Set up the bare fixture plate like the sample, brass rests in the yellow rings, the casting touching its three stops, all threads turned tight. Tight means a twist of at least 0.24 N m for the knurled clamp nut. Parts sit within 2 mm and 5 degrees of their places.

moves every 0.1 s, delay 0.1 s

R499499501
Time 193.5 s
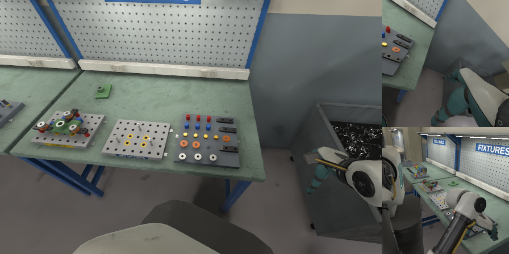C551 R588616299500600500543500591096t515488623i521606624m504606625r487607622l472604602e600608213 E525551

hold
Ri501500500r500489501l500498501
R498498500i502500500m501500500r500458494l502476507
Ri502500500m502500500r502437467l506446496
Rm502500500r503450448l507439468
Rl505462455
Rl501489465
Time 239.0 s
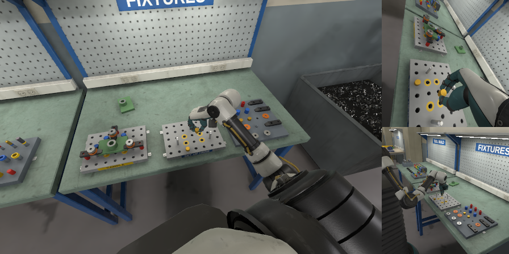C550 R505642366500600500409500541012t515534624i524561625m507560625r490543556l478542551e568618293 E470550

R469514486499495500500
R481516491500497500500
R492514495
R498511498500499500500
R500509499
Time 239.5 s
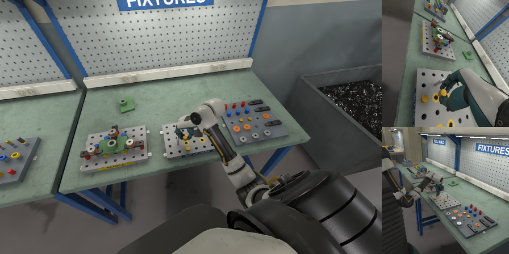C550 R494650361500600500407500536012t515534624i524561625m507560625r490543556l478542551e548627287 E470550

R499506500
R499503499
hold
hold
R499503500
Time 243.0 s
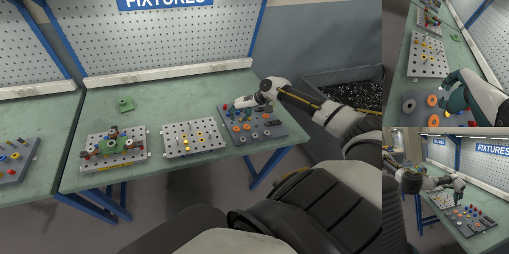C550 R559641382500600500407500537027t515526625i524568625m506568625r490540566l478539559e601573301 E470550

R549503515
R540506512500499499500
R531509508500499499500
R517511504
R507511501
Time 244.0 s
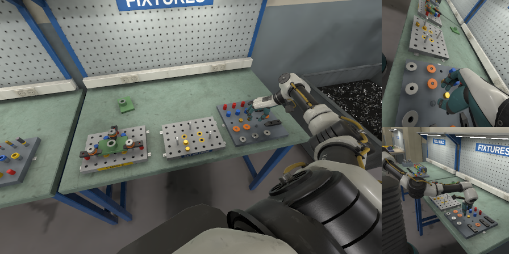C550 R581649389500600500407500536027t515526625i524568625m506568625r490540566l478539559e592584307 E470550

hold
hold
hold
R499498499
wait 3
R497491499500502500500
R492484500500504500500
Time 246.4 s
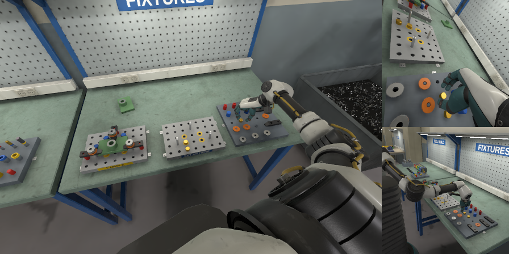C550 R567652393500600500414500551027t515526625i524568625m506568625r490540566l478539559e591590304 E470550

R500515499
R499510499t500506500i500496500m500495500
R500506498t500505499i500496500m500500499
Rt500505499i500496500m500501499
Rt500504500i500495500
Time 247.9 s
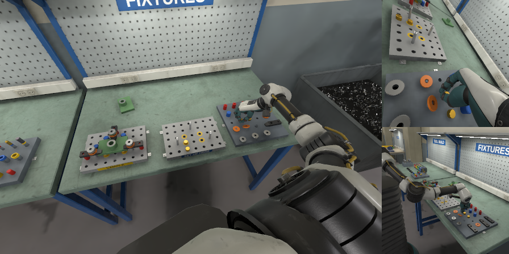C550 R567655392500600500414500550000t515544623i523552625m506565624r490540564l479539558e588593304 E470550

R480464493500499500500t501502499i500497499m500500501r500500497
R467468488500498500500t501497502i500498500m500500502r500500503l500500503
R456480483m500499502
R451491480500498501500i500498500l500500503
R450498476m500496501
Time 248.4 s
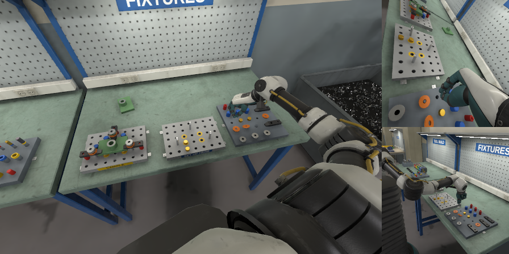C550 R553642388501600500413501549000t514543624i524552625m506560625r490540566l479539559e596584302 E470550

R452498473500498500500m500495500
R454499469500498500500m500495500
R457499466m500494500
R460499463500498500500m500495500
R462499461t501503499i499497499m500499499
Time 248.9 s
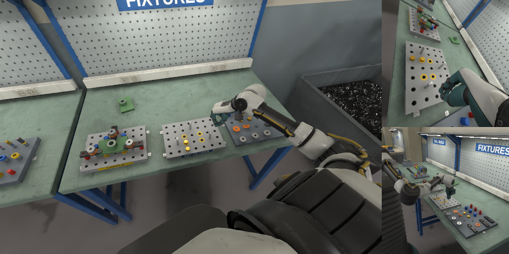C550 R530641373500600500411500546000t515542624i524551626m506553626r490540566l479539560e595592297 E470550

R466503461500498500500t501504499m500500499r500501498l500500498
R472508465m500500499r500500497l500500497
R481515475499498501500t501504499r500500497
R488518485r500500497l500500498
R494516494l500501498
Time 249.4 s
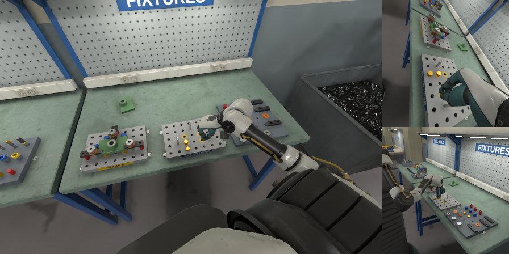C550 R516646357500600500410500543000t515543624i524551626m506553625r490540563l479539557e589606287 E470550

R498512498r500501498
R499509500
R499508499
hold
hold
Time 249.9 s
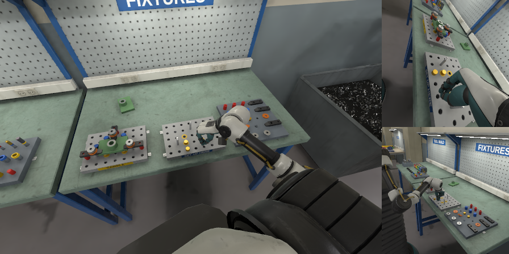C550 R515652356499600500410500543000t515543624i524551626m506554625r490541561l478540555e584612283 E470550

R499499500
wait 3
R499499500
R499499501
hold
hold
R499498500
R499492500t501501499i499500499m500501499
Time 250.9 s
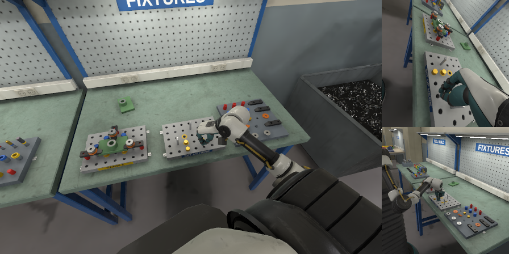C550 R515652356500600500410500543000t515543624i524551626m506554625r490541561l478540555e584613283 E470550

R499483500t500493500i500508501m500507500r500500502l500500502
R499475500t500485501i500514501m500512501r500498503
R498470499t500483501i500513500m500512501r500498504
R498469499i500510499r500499503l500500502
R499471499
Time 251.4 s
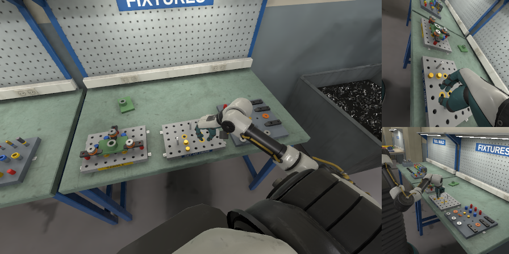C550 R515642356500600500410500543021t515529625i524564626m506566626r490539564l478540557e589606287 E470550

R499477500r500501501l501499502
R498484500
hold
R498496500
hold
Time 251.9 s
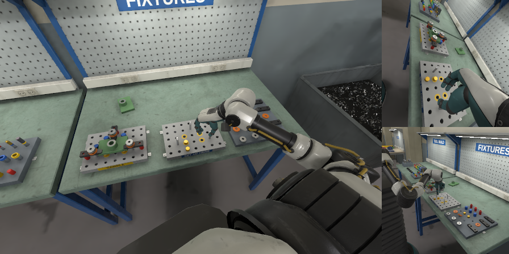C550 R515634356500600500410500543027t515526625i524568625m506568626r490540566l479539559e594596292 E470550

hold
hold
R496490501
R492482503
R484482507
R476488510
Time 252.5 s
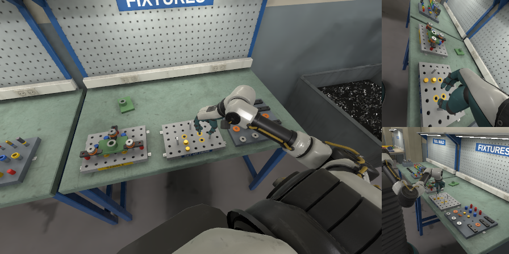C550 R514630357500600500410500543027t515526625i524568625m506568626r490540566l479539559e594596294 E470550

R471490512
R468493513
R466496515501500499500
R471498512
R479498508
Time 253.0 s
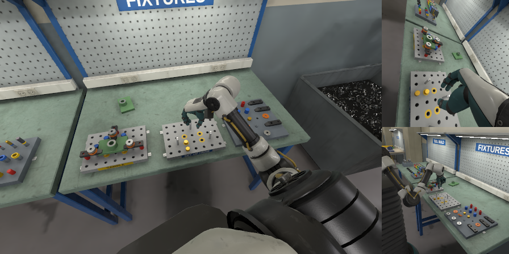C550 R500626363500600500410500543027t515526625i524568625m506568626r490540566l479539559e562618298 E470550

R489499504
R496499501500500500500
hold
hold
hold
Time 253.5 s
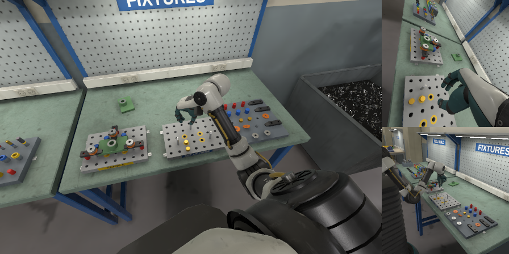C550 R495626366500600500410500543027t515526625i524568625m506568626r490540566l479539559e550621300 E470550

hold
hold
R499498498
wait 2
R507498502
R516499507
R531499514
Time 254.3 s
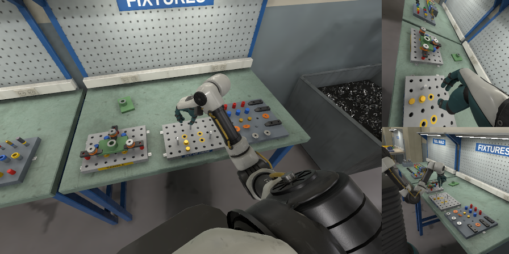C550 R496626366500600500410500543027t515526625i524568625m506568626r490540566l479539559e551620300 E470550

R540499519
R546498521
R545498520
R540498518
R531498515
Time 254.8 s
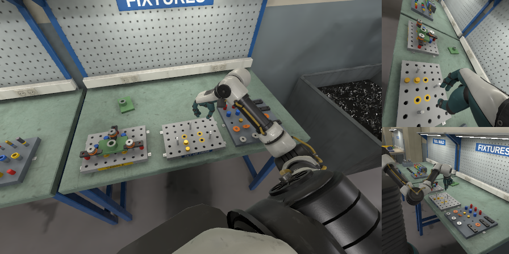C550 R516626375500600500410500543027t515526625i524568625m506568626r490540566l479539559e578604303 E470550

R522498511
R514498507
R507499503
hold
hold
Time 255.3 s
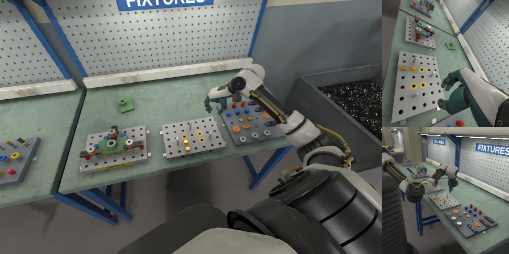C550 R527626381500600500410500543027t515526625i524568625m506568626r490540566l479539559e588594304 E470550

R499498499
hold
R504500501
R512502503500501500500
R525507507
R538510511500502500500
R548514514500503500500
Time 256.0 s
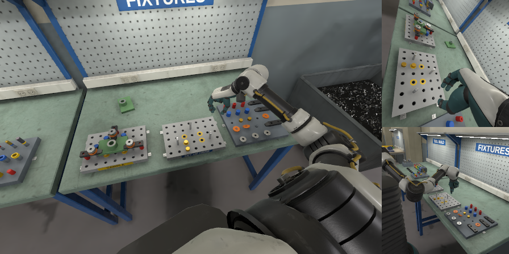C550 R532628382500600500410500544027t515526625i524568625m506568626r490540566l479539559e591590304 E470550

R552515515501503500500
R550517514501503500500
R548519514500503499500
R540521512500503499500
R530522509500502500500
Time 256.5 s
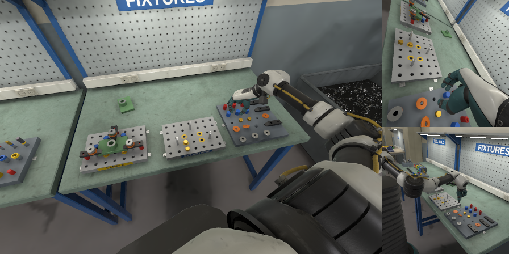C550 R557637390500600500412500548027t515526625i524568625m506568626r490540566l479539559e597580303 E470550

R517520504500502500500
R507516501
R502512499
R499510499
R499506499
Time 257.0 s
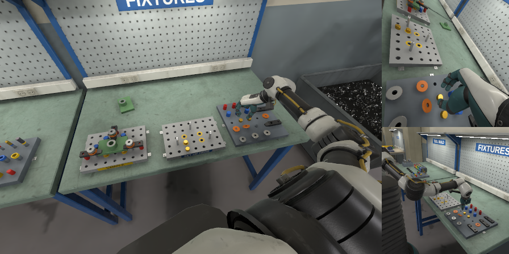C550 R567647392500600500414500551027t515526625i524568625m506568626r490540566l479539559e593587303 E470550

R499502499
hold
hold
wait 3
R500497499
hold
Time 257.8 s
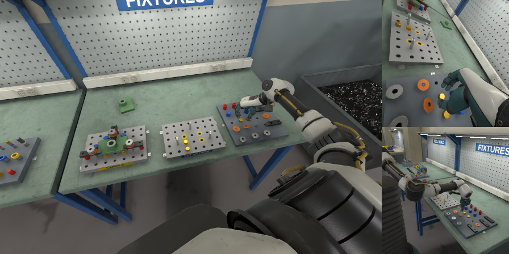C550 R567649392500600500414500551027t515526625i524568625m506568626r490540566l479539559e592588304 E470550

hold
hold
R499505499
R499512499
R499518498
R499519498t500506500i500496500m500494500
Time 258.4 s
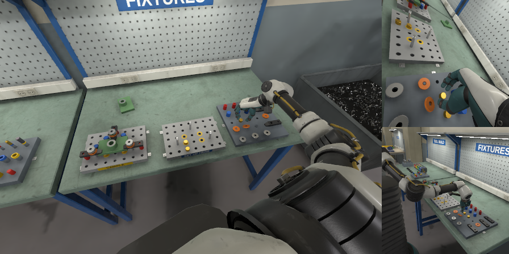C550 R567652393500600500414500551027t515526625i524568625m506568626r490540566l479539559e591590304 E470550

R499516499
R498510499t500506500i500496500m500494500
R500505498t500505499i500495500m500500499
R501502498t500505500m500501499
R501499499t500504500i500495500
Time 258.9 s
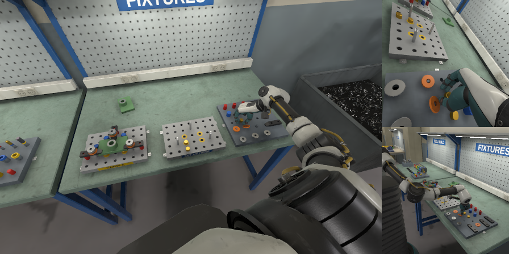C550 R567659392500600500414500551015t515533624i524562625m506565626r490540566l479539559e587594304 E470550

Rt500503500i500495500
Rt500504500i500495500m500499500
Rt500504500i500495500
Rt500504500i500495500
Rt500504500i500495500
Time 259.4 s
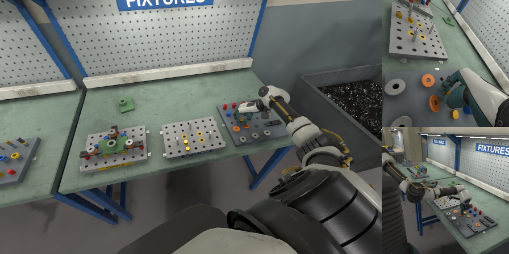C550 R567659393500600500414500551006t515539624i524555626m506566626r490540566l479539559e587595304 E470550

R500496499t500502499i499499499m500497499
R500491499t501506497i499498498m500495498r500500498l500500499
R499483499t501511495i498496497m499492497r500500497l500500497
R497473498t502512495i498495498m499492497
R492467496500499500500t501505498i499497499m500496499r500500497l501501497
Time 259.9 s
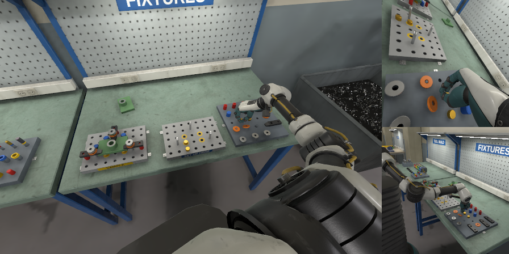C550 R567655392500600500414500551000t515545622i523552624m506561624r490540564l479539558e589593304 E470550

R479464492t501497501i500499500m500503501r500500497
R466468488500498500500t501493502i501500500m500503502r500500499l501500500
R455480483500498500500t501498502i500497500m500498501r500500505l500499504
R450492480500498500500m500497501
R450498476m500496501
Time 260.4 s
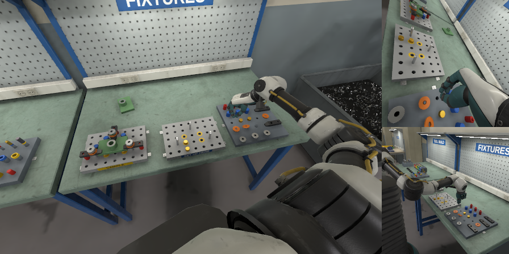C550 R552642387501600500412500548000t515541624i524552625m506560625r491540564l479539558e596585302 E470550

R452498473500499501500i500499500m500496500l500500501
R455499468500498501500i500499500m500495500
R457499465500498500500m500495500
R460499462500498500500m500495500
R463500461500498500500t501505499i499496499m500499499r500500499l500500499
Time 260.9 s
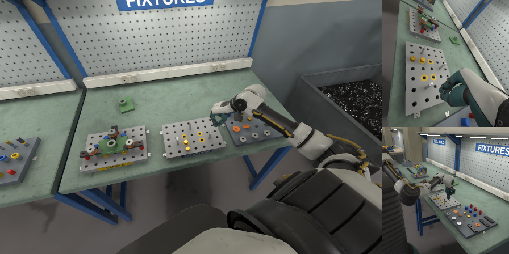C550 R529641373500600500411500546000t515542624i524552626m506553626r491540566l479539560e594593296 E470550

R468504461500498500500t501510497i498494498m500497498r500500497l500500497
R473508466t501505499i499497499m500500499
R482515476499499500500t501504499r500500497l500500497
R488518486r499500497l500501498
R494516494500499500500r499501498
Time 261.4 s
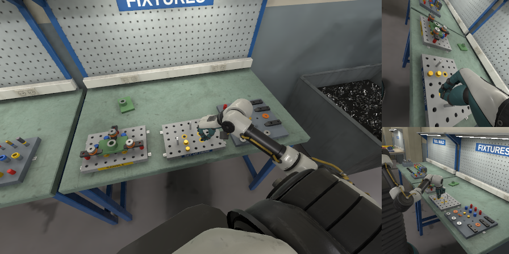C550 R516646357500600500410500544000t515543625i524551626m506553625r491540563l479539556e588607287 E470550

R498512498
R500509500r500501499
R499507500
R499503500
hold
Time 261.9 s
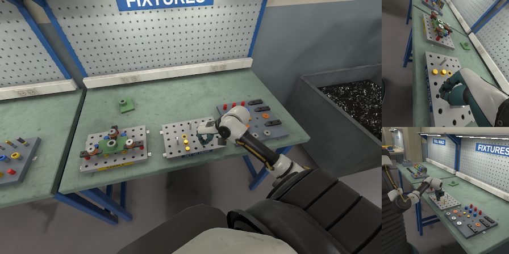C550 R515652356500600500410500543000t515543624i524551626m506553625r490541561l478540555e584613283 E470550

hold
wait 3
R498500500
hold
hold
hold
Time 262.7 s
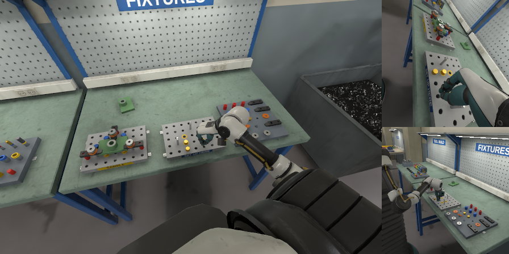C550 R515652356500600500410500543000t515543624i524551626m506553625r490541561l478540555e583613283 E470550

R499491500i499498499
R499483500t501497500i500504500m500504500r500500501l501500501
R499474500t500488500i501511501m500511500r500500502l500500502
R499470500t500484500i501515501m500513500
R499469500t500486500i500513499m500510500r500500502l500500502
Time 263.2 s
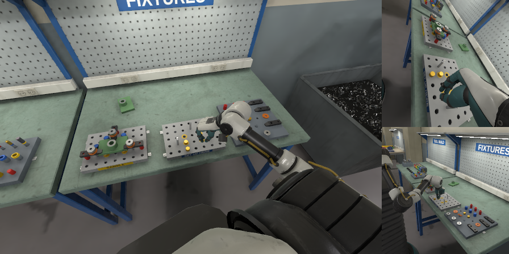C550 R515645356500600500410500543007t515537625i524558626m506560625r490541562l478540557e586609285 E470550

R499470500i499507499r500500502l500500502
R498477499r500500502
R498484499r500500502
R498492499l501499501
Rr500499501
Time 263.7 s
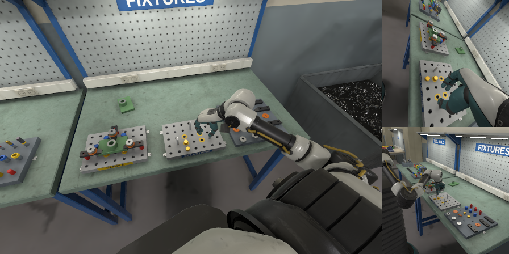C550 R515634356500600500410500543026t515526624i523568625m506567625r490541565l478540559e594597292 E470550

hold
hold
R496490501
R492482503
R484481507
R476487511
